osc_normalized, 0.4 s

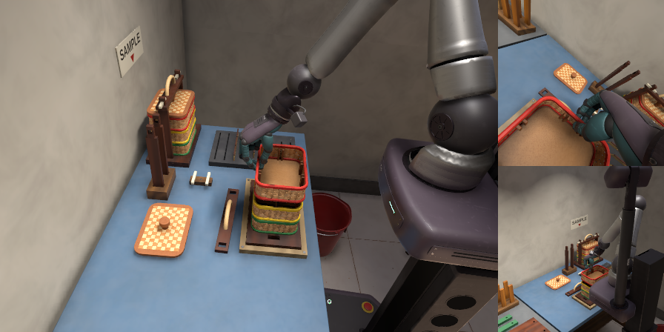R 424 -109 187, -13 3 -99, 98 18 -12, 0, tips 18 41 124, 22 54 123, 6 52 121, -10 40 66, -21 39 59. Base. Camera 398 548 717, 6 -77 -63, -99 -13 6

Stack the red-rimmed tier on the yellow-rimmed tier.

[0.004, -0.009, -0.053, -0.021, -0.014, 0.021, 1.00, 0.000, 0.000, 0.000, 0.000, 0.000, 0.000, 0.000, 0.000, 0.000, 0.000, 0.000, 0.000, 0.000, 0.000, 0.000, 0.000, 0.000, 0.000]
